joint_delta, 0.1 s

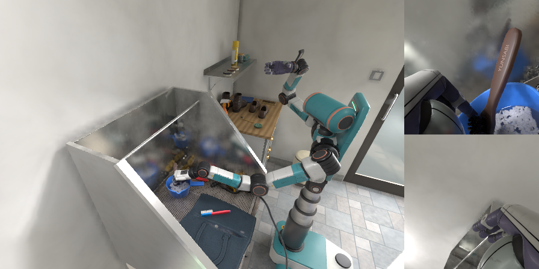R joints 104 43 -27 117 -99 67 -46, 370 -60 1549, 6 99 14, 100 -5 -7, 93, tips 15 -10 122, 21 103 119, 4 105 123, -13 105 119, -28 101 98. L joints 53 13 9 57 -4 -48 6, 777 410 911, 36 14 -92, -87 -32 -39, 3, tips 16 -30 122, 16 -63 122, 7 -33 70, -8 -29 64, -17 -32 56. Torso joints 384. Camera 249 1097 1802, 38 -75 -54, -90 -44 -1

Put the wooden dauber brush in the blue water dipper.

L494500500485499520506497t502482494i502518495m500500500r500500499l500500501
